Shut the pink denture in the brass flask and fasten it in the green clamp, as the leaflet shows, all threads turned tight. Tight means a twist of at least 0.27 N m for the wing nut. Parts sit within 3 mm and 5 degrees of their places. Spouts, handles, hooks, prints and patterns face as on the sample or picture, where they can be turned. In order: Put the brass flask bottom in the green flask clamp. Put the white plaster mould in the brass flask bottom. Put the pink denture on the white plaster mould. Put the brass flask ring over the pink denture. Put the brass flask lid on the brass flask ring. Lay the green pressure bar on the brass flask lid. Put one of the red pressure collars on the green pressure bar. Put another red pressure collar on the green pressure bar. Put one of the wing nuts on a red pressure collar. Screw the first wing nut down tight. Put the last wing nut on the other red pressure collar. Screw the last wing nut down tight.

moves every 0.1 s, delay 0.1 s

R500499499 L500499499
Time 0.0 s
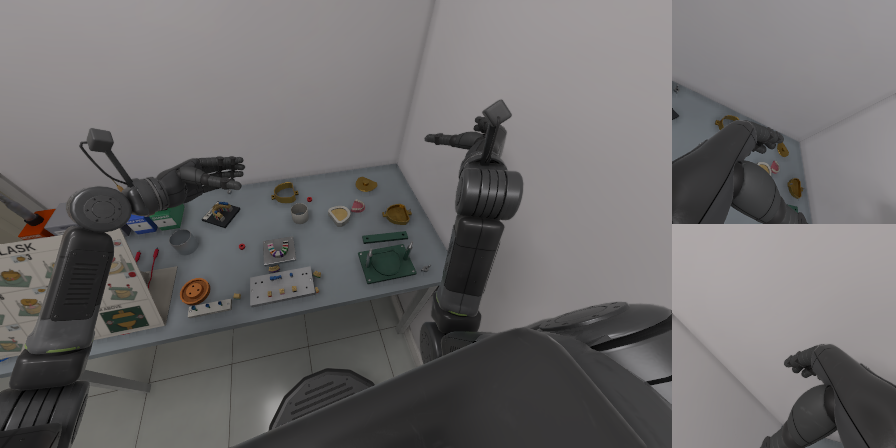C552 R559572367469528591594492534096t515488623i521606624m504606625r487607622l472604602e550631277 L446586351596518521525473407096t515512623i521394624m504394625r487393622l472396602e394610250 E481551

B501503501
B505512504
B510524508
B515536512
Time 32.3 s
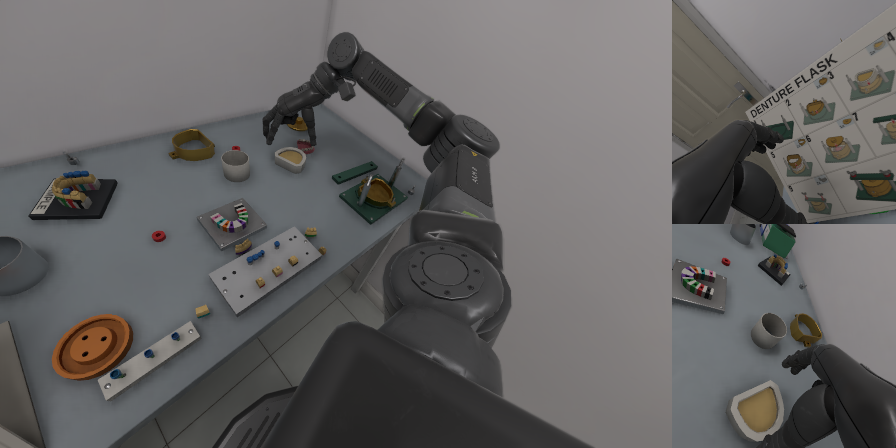C549 R489594393500600500402500482095t515492624i524601625m506602625r490540566l479539559e565555347 L387560189471594518580534451096t515512623i521394624m504394625r487393622l472396602e457534099 E440543

R500522498500503501500
R500520499
R500514500
R500507500r501500500
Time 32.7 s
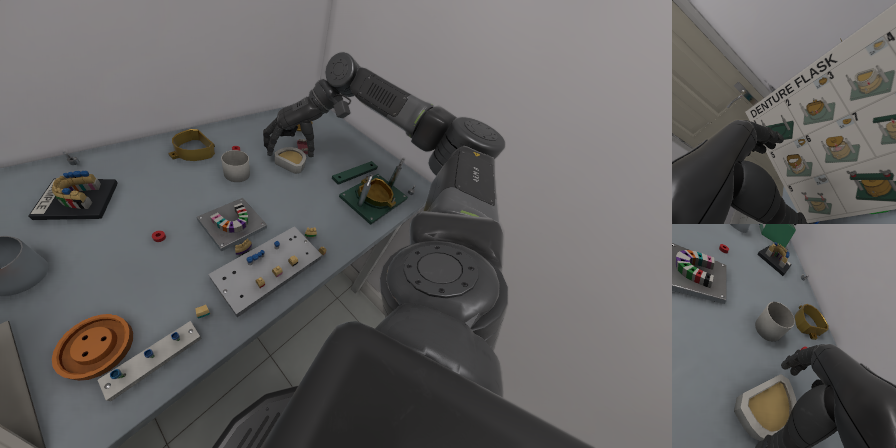C549 R489603393500600500401500485091t515494624i524600626m506600625r489540566l478539560e567555346 L387560189471594518580534451096t515512623i521394624m504394625r487393622l472396602e457534099 E440543

R500502499
hold
Rt500504500i500498500m500497500
Rt500506500i500492500m500491500
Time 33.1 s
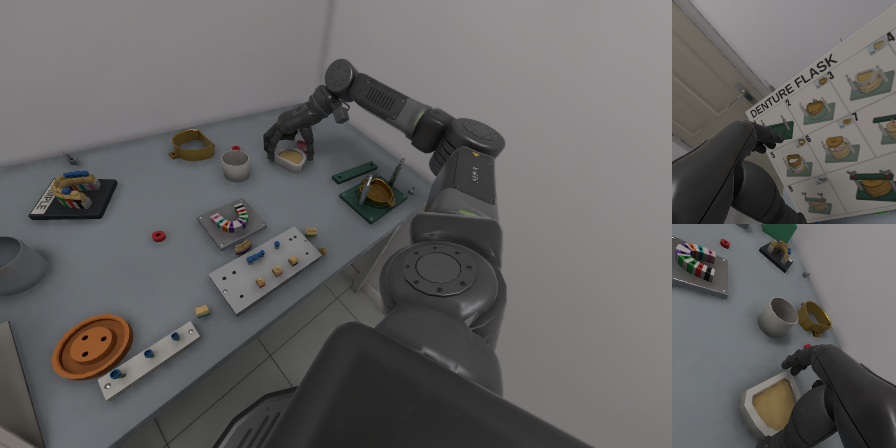C549 R489605393499600501401500485092t515494624i524600626m506601625r490540566l479539559e568555346 L387560189471594518580534451096t515512623i521394624m504394625r487393622l472396602e457534099 E440543

Ri500490500m500494500
Rt500505500i500496500m501495500
Rt500507501
Rt500519501i499494501m500492500r500501498l500500498
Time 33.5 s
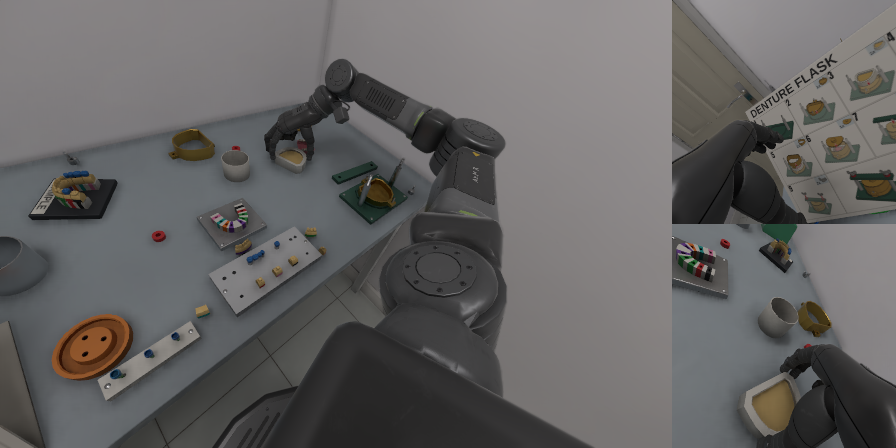C549 R489605393499600501401500485080t515498624i524593625m506594625r490540566l479539559e568555346 L387560189471594518580534451096t515512623i521394624m504394625r487393622l472396602e457534099 E440543

Rt501531499i499486501m499486499r500500497l501500497
Rt501534497i499483500m499483498
R500498500t502533497i499483500m500482498r500500497l501501497
R500492499r500500497
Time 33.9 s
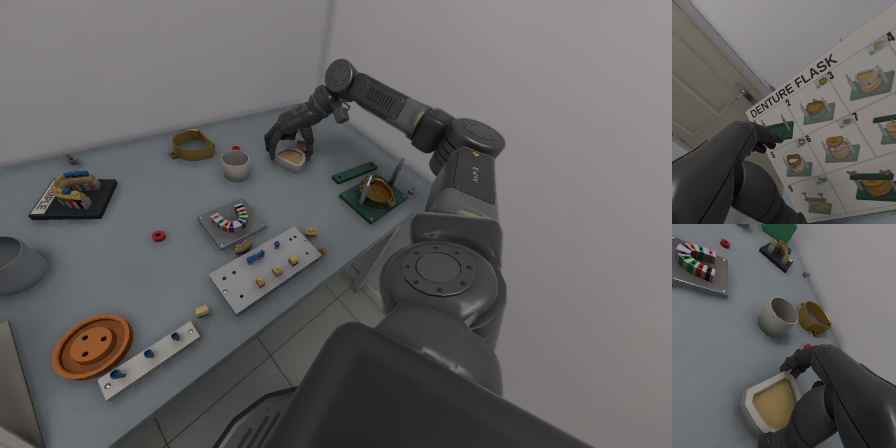C549 R489605393499600501401500485076t515502625i524593626m505593625r491540563l479539557e568555346 L387560189471594518580534451096t515512623i521394624m504394625r487393622l472396602e457534099 E440543

R499484499l500500498
R500475499r499500497l500500498
R500471499
R500475500t500532497r500501497l500501498
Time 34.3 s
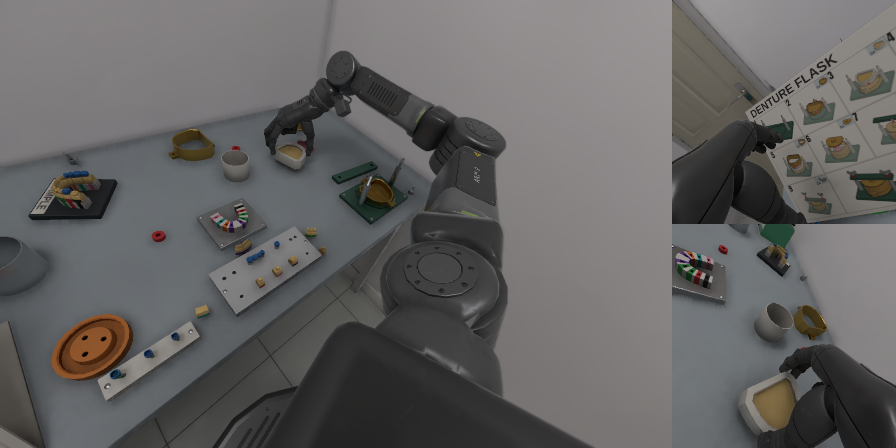C549 R489600393499600501401499485075t516503625i525592626m505593625r490540560l479540554e568554346 L387560189471594518580534451096t515512623i521394624m504394625r487393622l472396602e457534099 E440543

R499481500
R500490499
R500495499m501482498r500501499l500501499
hold
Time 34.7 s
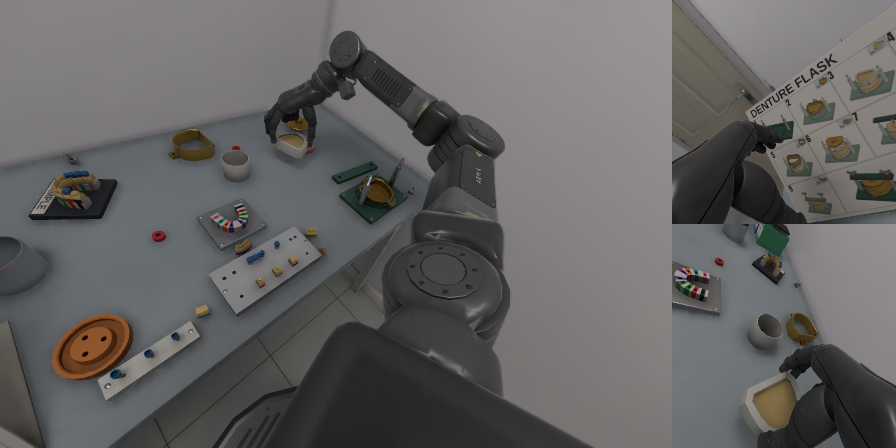C549 R489592393499600501401500485075t516503625i525592626m505593625r490541557l479541552e567554346 L387560189471594518580534451096t515512623i521394624m504394625r487393622l472396602e457534099 E440543

hold
Rr499501499
hold
hold
R500499499
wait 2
R504498497502504501500
R509496495506508502500
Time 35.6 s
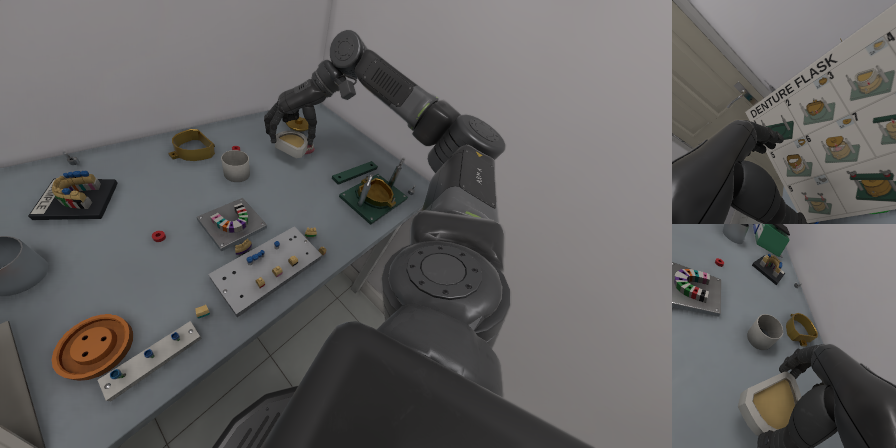C549 R489592393499600501401499486075t516503625i525592626m505593625r490542556l478542551e567554346 L387560189471594518580534451096t515512623i521394624m504394625r487393622l472396602e457534099 E440543

R516494493510513504500
R521492490513518506500
R525491488515522507500e548471461
R528489486515525509500e546470455
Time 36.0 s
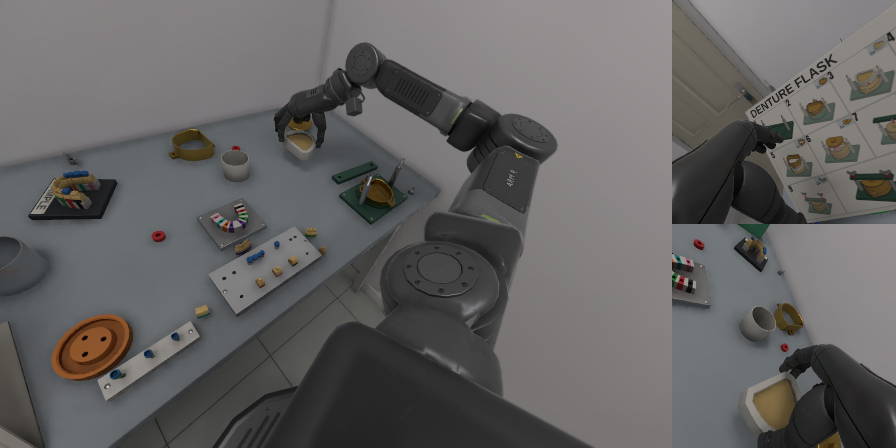C549 R495590390495599516400494506075t516503625i525592626m505593625r490542556l478542551e580547338 L387560189471594518580534451096t515512623i521394624m504394625r487393622l472396602e457534099 E440543

R530488486512527509500e539469454
R531488485507529509500e530467456
R531488485503529509500e523473459
R532487486500530509500e520484462
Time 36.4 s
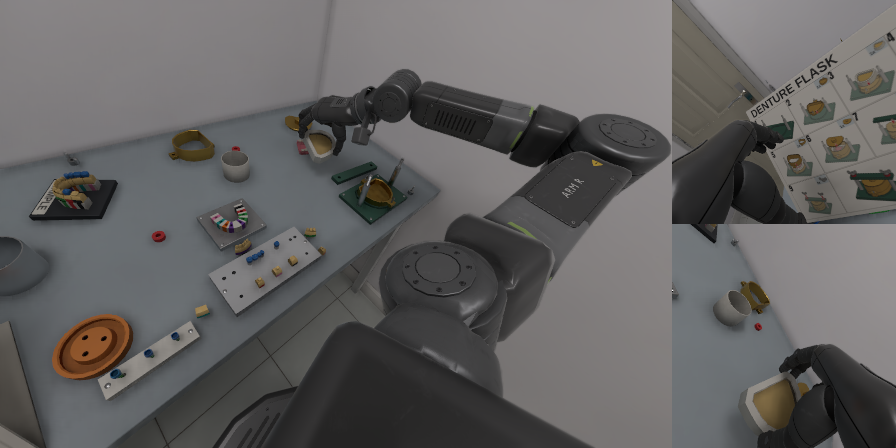C549 R507586386494594532411480540075t516503625i525592626m505593625r490542556l478542551e595534321 L387560189470594518580534451096t515512623i521394624m504394625r487393622l472396602e457534099 E440543

R533487488498531508500e519497466
R533487488498532508500t499532497i497484500m502482498r500501499e518506470
R533488488499532508500
R533487488499531508500
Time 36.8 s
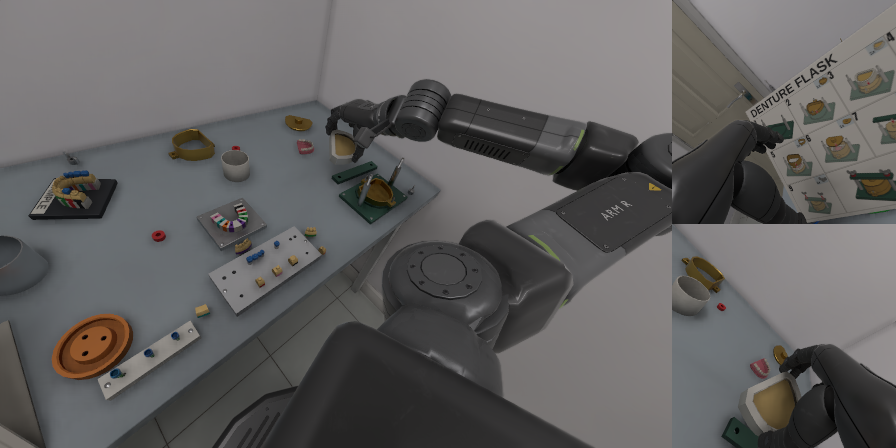C549 R521581380497594533438472573075t515503625i525592626m506593625r490543556l478542551e603531307 L387560189470594518580534451096t515512623i521394624m504394625r487393622l472396602e457534099 E440543

R533487489497531507500
R532487490494531506500
R530488491489529505500
R528489492485527505500t502532497e498490497
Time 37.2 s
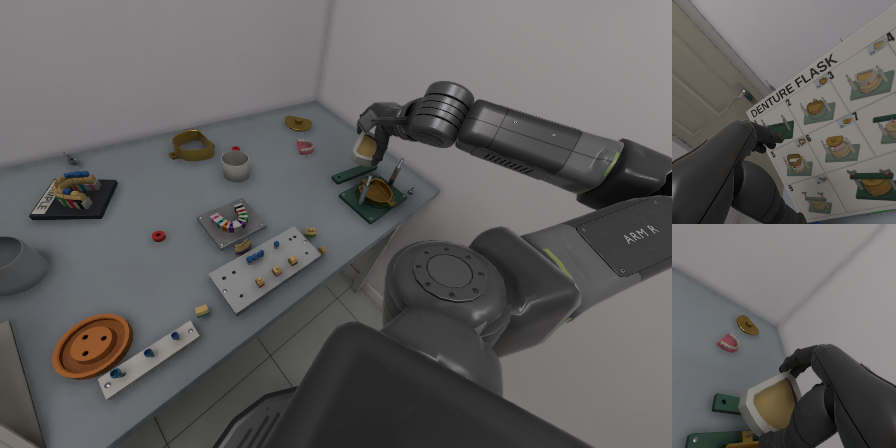C549 R534577375501596529477472593075t514503625i525592626m506593625r490543556l478542551e607533298 L387560189470594518580534451096t515512623i521394624m504394625r487393622l472396602e457534099 E440543

R527490494482526504500
R524495494481524504500
R517512496485517502500
R509531498491510501500
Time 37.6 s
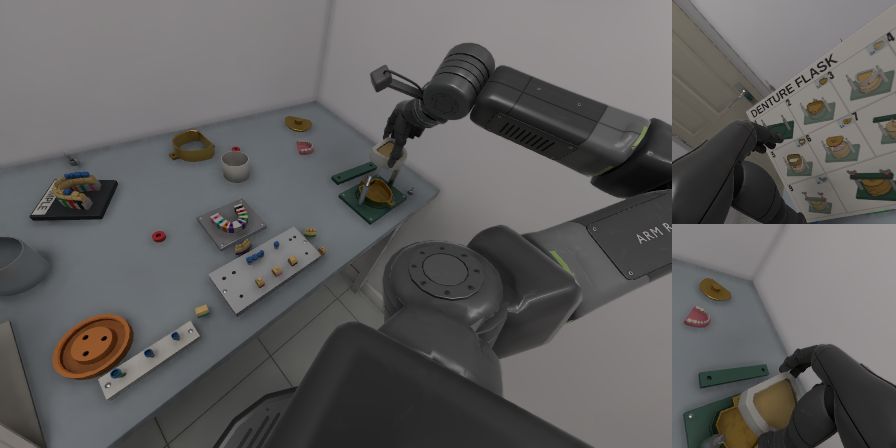C549 R545574372501600506512494599075t515502625i525592626m506593625r490543556l478542551e606528297 L387560189470594518580535451096t515512623i521394624m504394625r487393622l472396602e457534099 E440543

R503542499496504500500
R500542500
R499533500
R499522500500500500500
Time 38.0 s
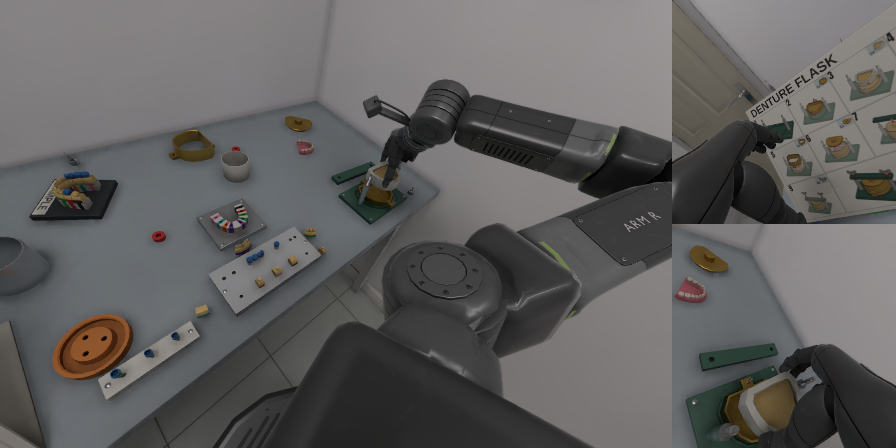C549 R547590371500600500518500598075t515502625i525592626m506593625r490543556l478542551e605529299 L387560189471594518580534451096t515512623i521394624m504394625r487393622l472396602e457534099 E440543

R499510500
R499503500
hold
Rt503532497i496484500
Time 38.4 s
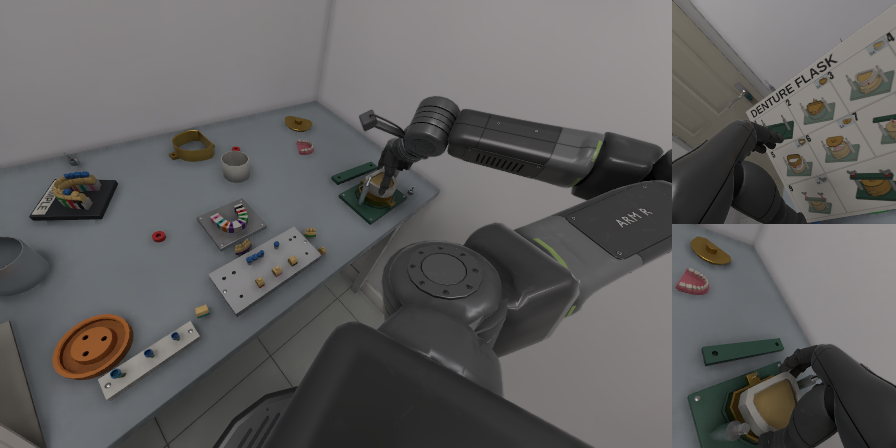C549 R547594371500600500518500598075t515502625i525592626m506593625r490543556l478542551e605530300 L387560189470594518580534451096t515512623i521394624m504394625r487393622l472396602e457534099 E440543

hold
hold
hold
R499499501
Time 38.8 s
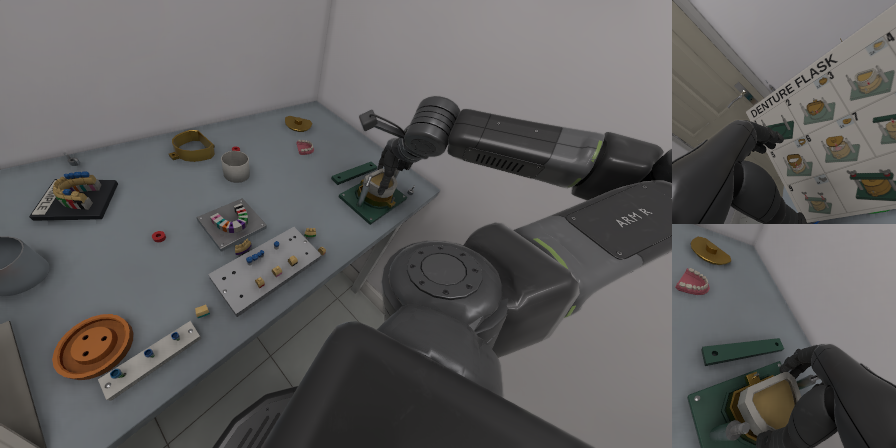C549 R547594371500600500518500598075t517502625i524592626m506593625r490543556l478542551e605530300 L387560189470594518580534451096t515512623i521394624m504394625r487393622l472396602e457534099 E440543

hold
Rt499532497
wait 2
R498505501e500505502
R498509501500499500500
